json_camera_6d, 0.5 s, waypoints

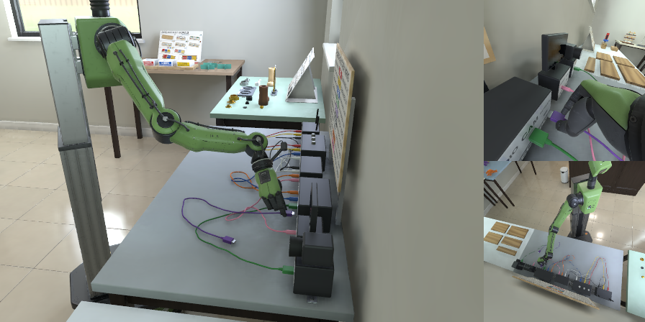R 127 152 1162, 40 86 33, -9 39 -92, 6, tips 17 32 124, 16 62 125, 6 45 62, -10 44 55. Base. Camera 663, 0 -91 -41
{"arm": {"position": [0.127, 0.152, 1.162], "rotation": [0.911, -0.340, -0.235, -0.090, 0.391, -0.916], "gripper": 0.006, "thumb": [0.017, 0.032, 0.124], "index": [0.016, 0.062, 0.125], "middle": [0.006, 0.045, 0.062], "ring": [-0.010, 0.044, 0.055]}, "base": [0.000, 0.000, 0.000]}

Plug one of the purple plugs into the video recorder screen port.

{"arm": {"position": [0.138, 0.152, 1.160], "rotation": [0.910, -0.332, -0.248, -0.099, 0.407, -0.908], "gripper": 0.000, "thumb": [0.018, 0.048, 0.119], "index": [0.018, 0.046, 0.119], "middle": [0.006, 0.045, 0.062], "ring": [-0.010, 0.044, 0.055]}, "base": [0.000, 0.000, 0.000]}
